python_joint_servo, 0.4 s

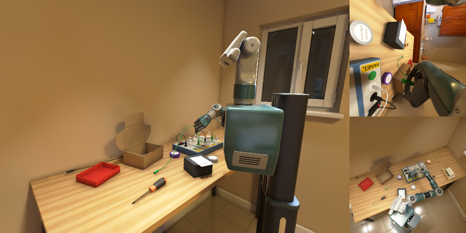R joints 108 130 -98 112 134 -75 -130, 291 -453 169, 74 2 -67, -2 100 1, 0, tips 18 35 106, 19 56 107, 7 45 63, -10 43 56, -22 41 51. Torso joints 669. Base. Camera 123 665 453, 26 -95 -16, -96 -27 2
arm.servo_j([1.886, 2.275, -1.718, 1.947, 2.341, -1.307, -2.267])
arm.gripper.move(0.000)
arm.move_thumb(0.018, 0.035, 0.106)
arm.move_index(0.019, 0.056, 0.107)
arm.move_middle(0.007, 0.045, 0.063)
arm.move_ring(-0.010, 0.043, 0.056)
arm.move_little(-0.022, 0.041, 0.051)
torso.move(0.669)
base.move(0.000, 0.000, 0.000)

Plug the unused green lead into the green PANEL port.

arm.servo_j([1.965, 2.310, -1.949, 1.867, 2.315, -1.236, -2.501])
arm.move_thumb(0.020, 0.050, 0.097)
arm.move_index(0.022, 0.043, 0.099)
arm.move_middle(0.007, 0.045, 0.062)
arm.move_little(-0.021, 0.041, 0.051)
